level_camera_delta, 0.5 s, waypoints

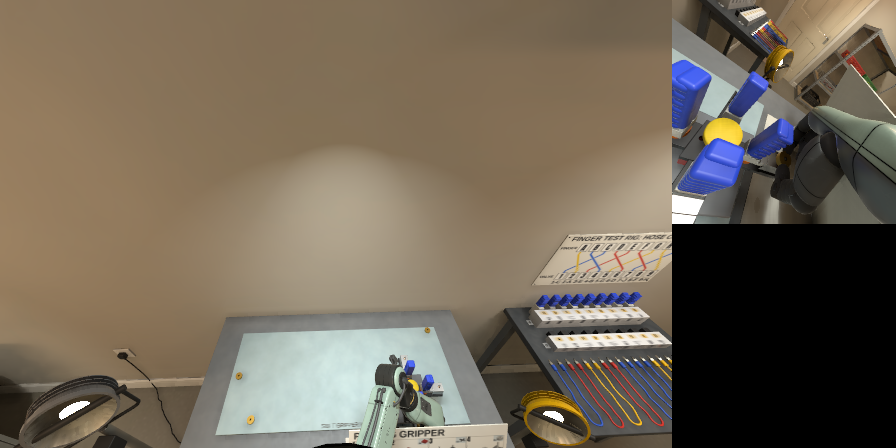R 266 961 236, -3 99 -13, 97 0 -24, 8, tips 22 36 129, 24 73 131, 8 54 84, -13 50 75. Base. Camera 1071, 0 60 80, 100 0 0

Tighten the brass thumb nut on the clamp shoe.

R501500501500500500502t489499499i512501499m500500500r500500499 B500500500
